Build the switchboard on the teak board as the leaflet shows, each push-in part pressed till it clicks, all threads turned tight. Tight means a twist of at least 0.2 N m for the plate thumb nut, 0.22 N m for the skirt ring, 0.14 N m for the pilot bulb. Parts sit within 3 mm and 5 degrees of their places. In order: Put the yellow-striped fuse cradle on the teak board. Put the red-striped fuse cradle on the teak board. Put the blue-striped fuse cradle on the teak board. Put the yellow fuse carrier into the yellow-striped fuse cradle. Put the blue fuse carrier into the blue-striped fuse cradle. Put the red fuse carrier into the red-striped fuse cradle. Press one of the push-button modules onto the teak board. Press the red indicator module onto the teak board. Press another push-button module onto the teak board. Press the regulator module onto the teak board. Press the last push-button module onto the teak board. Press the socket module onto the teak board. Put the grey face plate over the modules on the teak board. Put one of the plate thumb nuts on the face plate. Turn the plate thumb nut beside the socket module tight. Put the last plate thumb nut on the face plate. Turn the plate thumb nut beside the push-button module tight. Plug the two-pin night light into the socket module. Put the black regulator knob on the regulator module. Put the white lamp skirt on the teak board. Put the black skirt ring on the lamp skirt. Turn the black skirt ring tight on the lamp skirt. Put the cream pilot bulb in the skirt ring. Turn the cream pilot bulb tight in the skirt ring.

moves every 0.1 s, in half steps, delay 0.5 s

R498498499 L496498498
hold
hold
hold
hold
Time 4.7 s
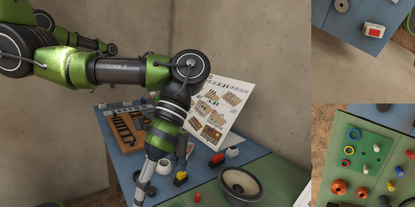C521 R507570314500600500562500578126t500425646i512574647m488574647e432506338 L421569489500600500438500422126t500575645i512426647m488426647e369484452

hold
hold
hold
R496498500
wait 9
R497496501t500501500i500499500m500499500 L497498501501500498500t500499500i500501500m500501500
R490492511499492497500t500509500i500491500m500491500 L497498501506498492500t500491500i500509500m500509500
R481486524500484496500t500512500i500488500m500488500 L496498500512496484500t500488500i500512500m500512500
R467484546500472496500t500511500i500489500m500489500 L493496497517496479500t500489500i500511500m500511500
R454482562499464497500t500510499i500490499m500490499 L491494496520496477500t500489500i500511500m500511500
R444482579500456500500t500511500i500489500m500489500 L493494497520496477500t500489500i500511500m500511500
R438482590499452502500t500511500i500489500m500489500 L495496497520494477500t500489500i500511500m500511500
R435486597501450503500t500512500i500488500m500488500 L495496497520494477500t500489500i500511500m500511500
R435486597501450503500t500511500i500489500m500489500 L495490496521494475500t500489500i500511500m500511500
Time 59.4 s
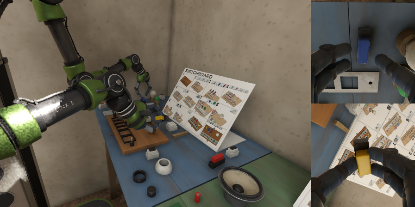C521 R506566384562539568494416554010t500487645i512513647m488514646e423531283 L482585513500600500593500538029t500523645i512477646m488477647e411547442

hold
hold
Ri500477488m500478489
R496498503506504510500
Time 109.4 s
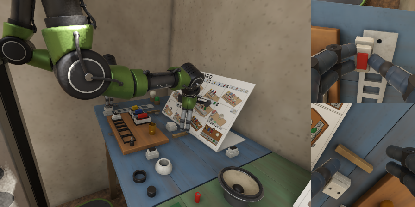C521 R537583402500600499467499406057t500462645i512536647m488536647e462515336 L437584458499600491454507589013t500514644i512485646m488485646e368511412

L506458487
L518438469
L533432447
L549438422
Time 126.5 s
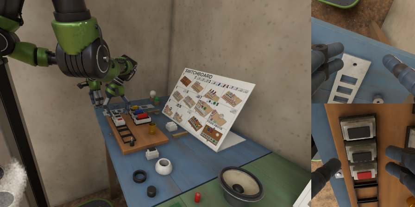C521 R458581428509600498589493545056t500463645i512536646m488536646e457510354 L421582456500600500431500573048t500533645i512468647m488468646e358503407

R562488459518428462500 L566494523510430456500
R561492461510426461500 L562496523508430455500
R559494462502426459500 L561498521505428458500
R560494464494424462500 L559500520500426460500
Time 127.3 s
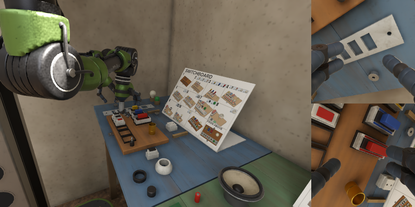C521 R478571416520587545540450577057t500463645i512536646m488536646e452513322 L441578463524596514403523512048t500533645i512468647m488468646e370509410

R568500466454438484500 L551500518480424481500
R551500474462456491500 L536500513484444488500
hold
hold
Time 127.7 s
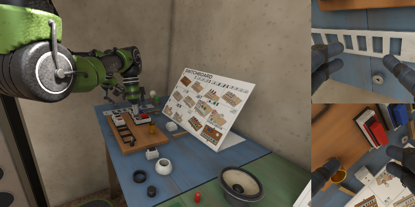C521 R488570411517587546495454589057t500463645i512536646m488536646e450513318 L451578466535590525414541471048t500533645i512468647m488468646e374510411

hold
hold
R498498499
R514500494490492502500 L510500503494488499500
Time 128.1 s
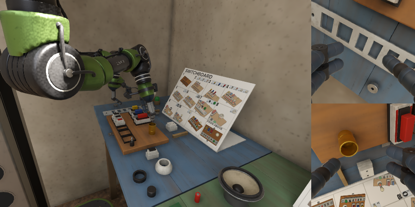C521 R498571405512595530463476590057t500463645i512536646m488536646e451513324 L459579469533590530436544437048t500533645i512468647m488468646e381512414

R540502482471476504500 L527500509485464499500
R568508466456458508500 L544500515476442499500
R587516458450446511500 L555500520470428503500
R592528453457438510500 L560500523465424508500
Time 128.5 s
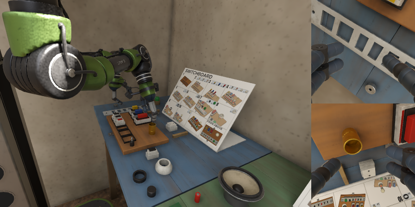C521 R498571405512595528461479589057t500463645i512536646m488536646e452513325 L459579469532590530438544435048t500533645i512468647m488468646e382512415

R584540454472436507500 L564500524463424513500
R566548461486444502500 L567500526460428518500
R543552472496460500500 L569500527459430525500
R522542482498476499500 L573498529463430526500
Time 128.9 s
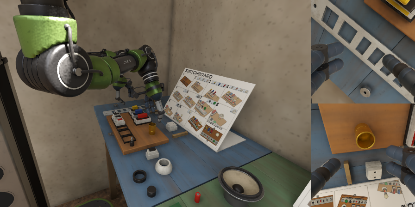C521 R504571402506599515449490585057t500463645i512536646m488536646e453513330 L463579471527592528452538421048t500533645i512468647m488468646e386513417

R509528491 L575500530468428524500
R502512496 L575500530476426517500
L571500528486422511500
L570500525493418505500
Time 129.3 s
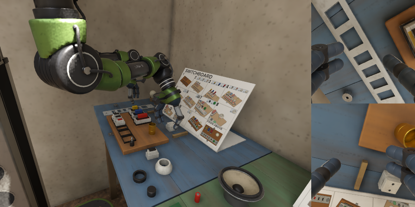C521 R518578395499600500424499565057t500463645i512536646m488536646e456513335 L473580475510598516488518402048t500533645i512468647m488468646e400513428

L568500524497416501500
L568500524500414500500
L568500524500414500500
L570502525500414500500
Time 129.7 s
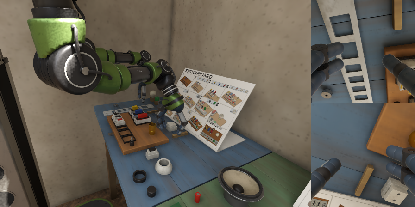C521 R520582393499600499419500559057t500463645i512536646m488536646e456513334 L485580479493600500527501404048t500533645i512468647m488468646e416510441

L570502525500414500500
L568504524501414498500
L568502524501414498500
L568502524501414498500
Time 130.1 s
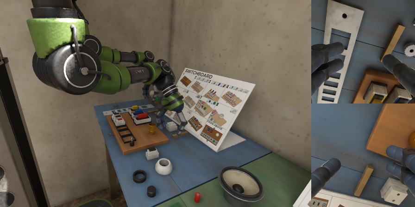C521 R519582393500600500419500559057t500463645i512536646m488536646e456513334 L496580483492600494567501426048t500533645i512468647m488468646e422507446

L568502524501414498500
L566504525501418498500
L560504523501424498500
L553504519501436498500
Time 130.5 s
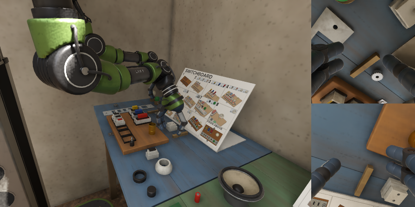C521 R520582393500600500419500559057t500463645i512536646m488536646e456513334 L508581487495599490594501465048t500533645i512468647m488468646e426506448

L540506513501450498500
L527504509501466498500
L513502504501480498500
hold
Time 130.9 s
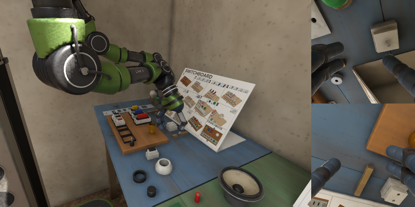C521 R520582393500600500419500559057t500463645i512536646m488536646e456513334 L519582491500599488599501512048t500533645i512468647m488468646e431503449

hold
hold
hold
L498518499
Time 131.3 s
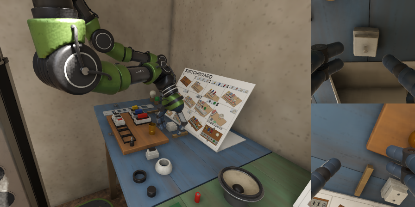C521 R520582393500600500419500559057t500463645i512536646m488536646e456513334 L526583494504599489592501538048t500533645i512468647m488468646e437501450

L498538499500498500500e521480512
L496550498500496500500e528474516
L496548498
L498532499
hold
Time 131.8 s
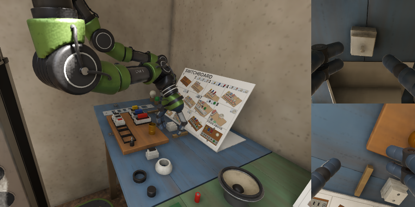C521 R520582393500600500419500559057t500463645i512536646m488536646e456513334 L526583494505599489591500541048t500533645i512468647m488468646e437500450

hold
Lt500496500i500505500m500504500
L497498496t500488500i500512500m500512500
Lt500488500i500512500
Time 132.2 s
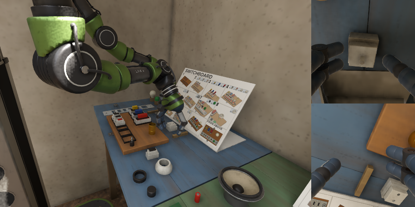C521 R520582393500600499419500559057t500463645i512536646m488536646e456513334 L526591494505599489591501542048t500533645i512468647m488468646e440497452

Lt500496499i500503499m500503499
Lt500488496i500510497m500509498
Lt500477490i500518493m500517494
Lt500471487i500523491m500523492
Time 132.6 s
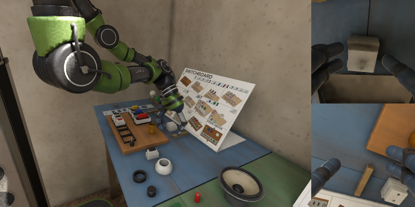C521 R520582393500600500419500559057t500463645i512536646m488536646e456513334 L526592494505599489591500542045t500532646i512470647m488470646e442496453

Li500523491
Li500525491m500524491
hold
L498498499
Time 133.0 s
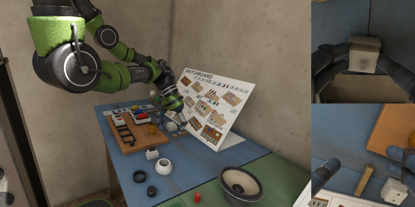C521 R520582393500600500419500559057t500463645i512536646m488536646e456513334 L526592494505599489591500542030t500524645i512477646m488476646e442496453

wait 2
L498482499
L498466499
L495440497500502500500
L486422493500506500500
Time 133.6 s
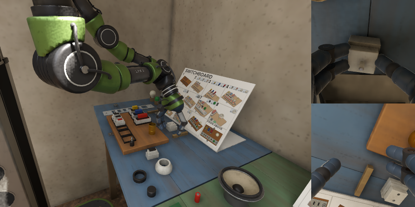C521 R520582393500600500419500559057t500463645i512536646m488536646e456513334 L526592494505599489591500542029t500522644i512477646m488476646e442496453

L468408484500512500500
L447406476500520500500
L425422466500530500500
L408444455499540502500
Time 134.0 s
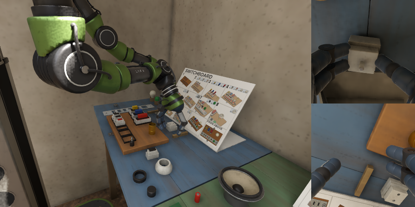C521 R520582393500600500419500559057t500463645i512536646m488536646e456513334 L526589494505599489591500542029t500522644i512477646m488476646e441497452

L404466442499546502500
L407480430499548502500
L416490417499550502500
L426494406499550502500
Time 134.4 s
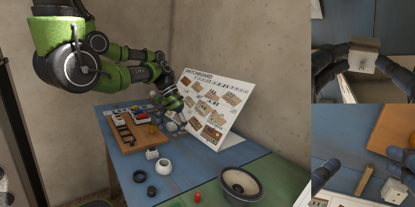C521 R520582393500600500419500559057t500463645i512536646m488536646e456513334 L521575492504599489593500536029t500522644i512477646m488476646e432503447

L434496399499550502500
L441496393499550502500
L444498391499548502500
L448498388499548502500
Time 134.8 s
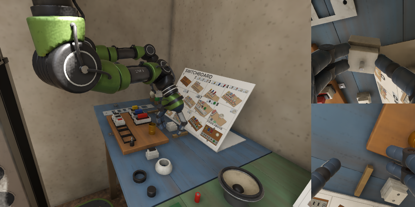C521 R519582393500600500419500559057t500463645i512536646m488536646e456513334 L506570483501599489599500513029t500522644i512477646m488476646e418509440

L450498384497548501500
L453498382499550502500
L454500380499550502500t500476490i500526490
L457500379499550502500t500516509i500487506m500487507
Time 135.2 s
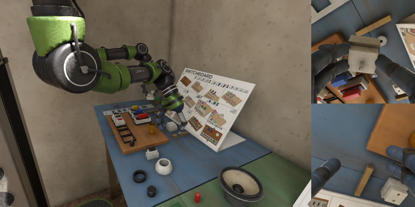C521 R520582393500600500419500559057t500463645i512536646m488536646e456513334 L496569467497599490599501485029t500522644i512477646m488476646e407512432

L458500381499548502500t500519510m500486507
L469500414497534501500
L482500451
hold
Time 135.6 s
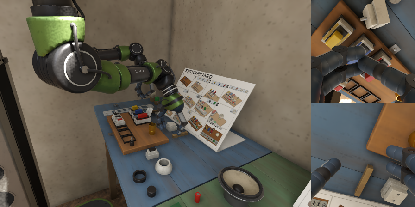C521 R520582393500600500419500559057t500463645i512536646m488536646e456513334 L488569449494599491591502459000t500501635i512496640m488495640e398513426

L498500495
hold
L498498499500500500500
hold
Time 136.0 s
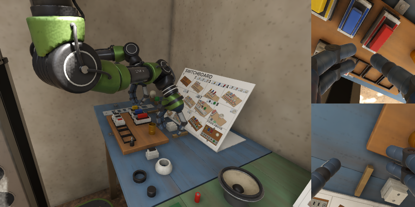C521 R520582393500600500419500559057t500463645i512536646m488536646e456513334 L481569432491599493579503438019t500519645i512483646m488482646e390512423

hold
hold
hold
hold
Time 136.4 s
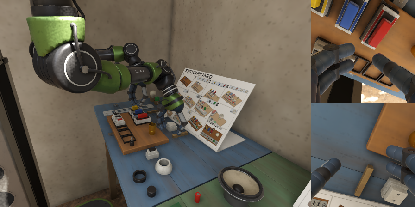C521 R520582393500600500419500559057t500463645i512536646m488536646e456513334 L481569431491599492578502437021t500520645i512481647m488482647e389512423

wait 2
R499488506504494491500m500499500 L491488509501502498500t500505500i500495500m500495500
R500478513508488479500 L481478524502506496500t500513500i500486500m500486500
R501474525515478465500 L465478550504512495500t500514500i500486500m500486500
R499474533520472454500 L452488572505518494500
R500476542526464446500 L440502591506522492500
R501476549532458444500 L435512602507524490500
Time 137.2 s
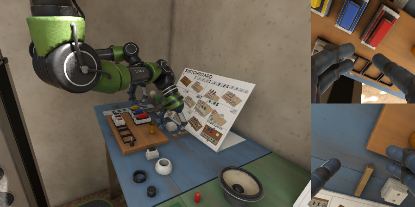C521 R520582393500600500419500559057t500463645i512536646m488536646e456513334 L481569431491599492578502437022t500520645i512481647m488481647e389512423

R500478555535452446500 L436518600507524490500
R498480559538448449500 L441520589506522492500
R495482564542444456500 L453522568505516494500
R494482568543440461500 L467520549504512495500
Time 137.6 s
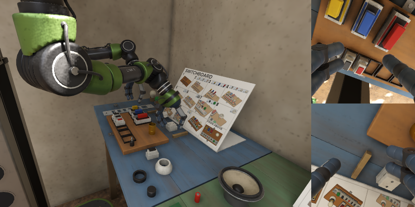C521 R521579398518598508414512550056t500463645i512536646m488536646e453513329 L476566439493600495573501432049t500534645i512468647m488468647e387512422

R491486573543436472500 L480514528
R488488579542432483500
R486496584536428500500
R486500584528428511500
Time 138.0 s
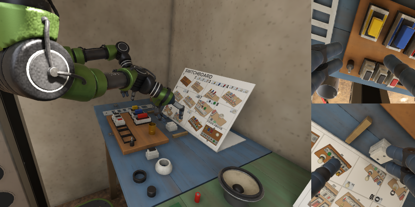C521 R522575407540585533410531531056t500463645i512536646m488536646e449512319 L466569455499600498564499423051t500535645i512467647m488467647e387512418

R488506565516442517500
R493504546508458515500 L500500500
R497500530504472511500
R499498524502478510500
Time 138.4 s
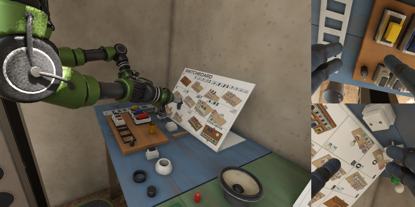C521 R521572420535568565409541507056t500463645i512536646m488536646e445511315 L463571460500600499561499421051t500535645i512467647m488467647e388512417

R498502519500480509500
R498502519500480509500
R497504521499480511500
R497506530497474514500
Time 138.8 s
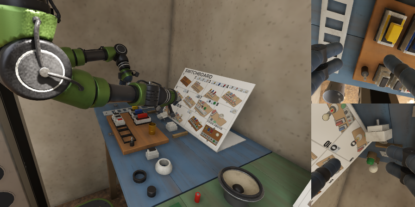C521 R518573431508562578408534482056t500463645i512536646m488536646e447512322 L463571460500600500561500421051t500535645i512467647m488467647e388512417

R496514545494460522500
R495522556488450530500
R495530556482446533500
R494534544478454532500
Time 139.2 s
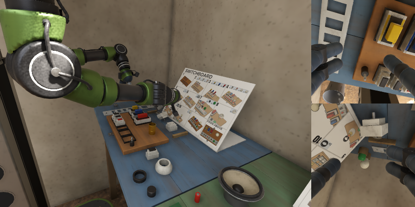C521 R518573435496562578409530471056t500463645i512536646m488536646e449512326 L463571460500600500561500421051t500535645i512467647m488467647e388512417

R495538529479466525500
R495532515485480517500
R497522507
R497508501496496503500
